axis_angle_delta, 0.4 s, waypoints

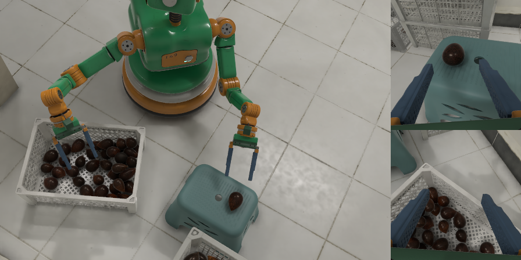R 442 -405 307, 68 18 -71, 26 -97 0, 80. L 599 99 266, 83 -38 -40, -41 -91 0, 70. Camera 1028 -263 1596, -42 17 -89, 25 97 7

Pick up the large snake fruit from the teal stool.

right position: 0.1 0.0 -0.9
left position: 0.1 0.1 -0.9
